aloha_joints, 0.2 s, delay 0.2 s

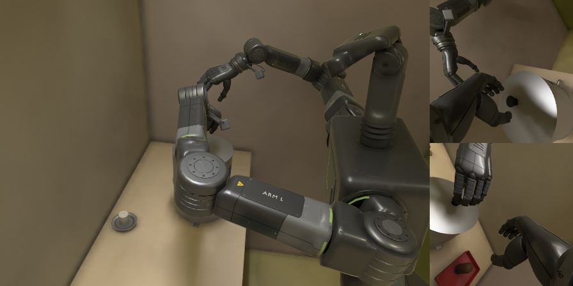R joints 126 86 -98 110 94 -60 -14, 485 -400 357, 29 -12 -95, 80 57 17, 52, tips 15 13 124, 21 80 126, 4 80 125, -12 81 122, -27 82 109. L joints 105 -2 -85 73 110 -54 -48, 466 -226 310, 28 -20 -94, 40 91 -7, 53, tips 15 -13 124, 21 -80 125, 4 -81 126, -12 -80 122, -27 -83 109. Torso joints 208. Base. Camera 255 658 854, 17 -83 -54, -97 -22 4
[1.827, -0.037, -1.481, 1.266, 1.916, -0.938, -0.844, 0.55, 0.015, -0.013, 0.124, 0.021, -0.080, 0.125, 0.004, -0.081, 0.126, -0.012, -0.080, 0.122, -0.027, -0.083, 0.109, 2.198, 1.503, -1.704, 1.916, 1.643, -1.046, -0.246, 0.54, 0.015, 0.013, 0.124, 0.021, 0.080, 0.126, 0.004, 0.080, 0.125, -0.012, 0.081, 0.122, -0.027, 0.082, 0.109, 0.208, 0.000, 0.000, 0.000]

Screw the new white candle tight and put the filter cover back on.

[1.916, 0.099, -1.422, 1.487, 1.925, -0.981, -0.699, 0.54, 0.015, -0.013, 0.124, 0.021, -0.080, 0.125, 0.004, -0.081, 0.125, -0.012, -0.081, 0.122, -0.027, -0.083, 0.109, 2.198, 1.502, -1.704, 1.915, 1.644, -1.046, -0.247, 0.54, 0.015, 0.013, 0.124, 0.021, 0.080, 0.126, 0.004, 0.080, 0.125, -0.012, 0.081, 0.122, -0.027, 0.082, 0.109, 0.208, 0.000, 0.000, 0.000]
